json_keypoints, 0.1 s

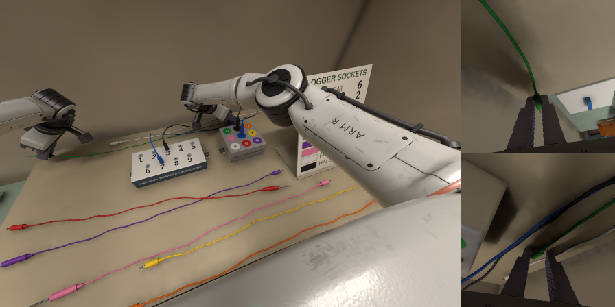R 684 -229 867, 31 -64 -70, 90 43 0, 26. L 677 448 895, 22 67 -71, -95 31 0, 12. Base. Camera 143 -26 1301, 61 -22 -76, -34 -94 0
{"right": {"points": [646.7, -152.8, 951.6, 662.9, -239.5, 867.0, 704.5, -219.5, 867.1]}, "left": {"points": [651.2, 367.1, 980.6, 661.9, 452.5, 895.5, 692.2, 442.8, 895.5]}, "base": [0.0, 0.0, 0.000]}

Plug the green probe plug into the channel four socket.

{"right": {"points": [647.0, -152.9, 950.8, 675.2, -233.6, 866.0, 693.2, -224.9, 866.1]}, "left": {"points": [651.3, 367.0, 980.6, 667.7, 450.6, 895.4, 686.7, 444.5, 895.5]}, "base": [-0.2, 0.1, 0.000]}
